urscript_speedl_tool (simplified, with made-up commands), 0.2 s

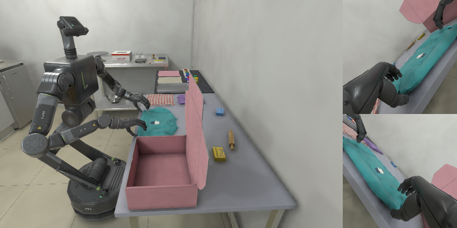R -194 594 921, 51 85 13, 76 -52 40, 53, tips 15 11 125, 21 78 126, 4 79 125, -13 79 122, -28 81 109. L -207 594 1223, 52 85 -8, -79 52 34, 52, tips 15 -11 124, 21 -79 125, 4 -78 125, -12 -79 122, -28 -81 109. Base. Camera 635, 0 46 89, 100 0 0

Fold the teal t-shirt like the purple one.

right: speedl(in_tool([0.016, 0.081, -0.104, 0.55, 0.19, 0.03]), a=5)
right: rq_move(120)
right: set_thumb([-0.001, 0.019, 0.000])
right: set_index([0.000, 0.000, 0.000])
right: set_middle([0.000, 0.000, 0.000])
right: set_ring([0.000, 0.000, 0.000])
right: set_little([0.000, 0.000, 0.000])
left: speedl(in_tool([-0.020, -0.090, -0.089, -0.55, 0.22, -0.02]), a=5)
left: rq_move(122)
left: set_thumb([-0.001, -0.017, -0.001])
left: set_index([0.000, 0.000, 0.000])
left: set_middle([0.000, 0.000, 0.000])
left: set_ring([0.000, 0.000, 0.000])
left: set_little([0.000, 0.000, 0.000])
set_base([0.000, 0.000, 0.00])
